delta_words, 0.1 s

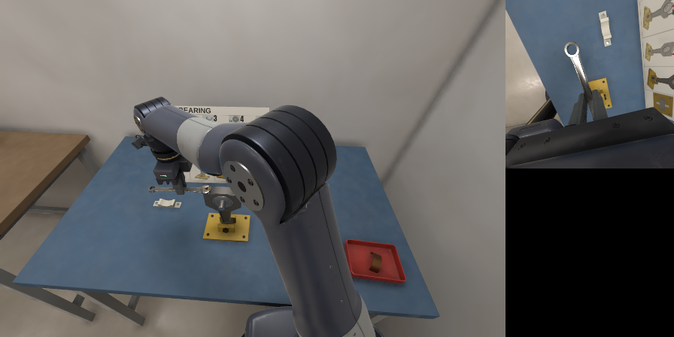R -199 479 399, 1 100 -2, 4 1 100, 13. Base. Head 2 45. Camera 692, 0 71 70, 100 0 0

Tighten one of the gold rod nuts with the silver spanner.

R right 1 down 1 away 12 cw 10 close 13 B500500500
